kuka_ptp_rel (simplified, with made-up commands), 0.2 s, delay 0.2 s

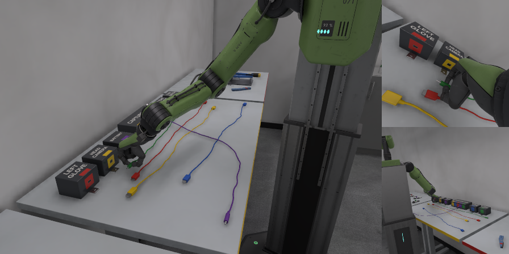R joints 1 36 85 -81 85, 412 -501 24, 1 1 -100, 11 -99 -1, 0, tips 17 37 105, 19 56 108, 6 44 63, -10 42 56. Torso joints 842. Base. Camera 948 82 517, -77 -49 -41, -54 84 -1

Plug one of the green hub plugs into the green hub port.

PTP_REL {A1 2.64, A2 -0.75, A3 -0.61, A4 -5.97, A5 5.82}
